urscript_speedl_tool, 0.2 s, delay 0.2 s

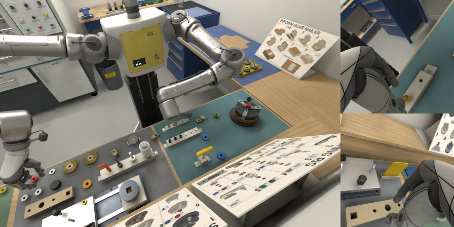R -531 563 195, 1 100 0, -28 0 -96, 10, tips 16 33 135, 17 71 136, 7 47 81, -11 43 71. L -13 688 551, 0 100 0, -1 0 -100, 10, tips 17 -32 122, 18 -70 124, 7 -47 80, -11 -43 71. Camera 732, -5 75 66, 100 6 0

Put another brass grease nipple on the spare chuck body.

speedl(in_tool([0.000, 0.000, 0.000, 0.00, 0.00, 0.00]), a=5) # right
rq_move(229) # right
set_thumb([0.000, 0.000, 0.000]) # right
set_index([0.000, 0.000, 0.000]) # right
set_middle([0.000, 0.000, 0.000]) # right
set_ring([0.000, 0.000, 0.000]) # right
speedl(in_tool([-0.001, 0.002, 0.067, 0.00, 0.00, 0.06]), a=5) # left
rq_move(230) # left
set_thumb([0.000, 0.000, 0.000]) # left
set_index([0.000, 0.000, 0.000]) # left
set_middle([0.000, 0.000, 0.000]) # left
set_ring([0.000, 0.000, 0.000]) # left
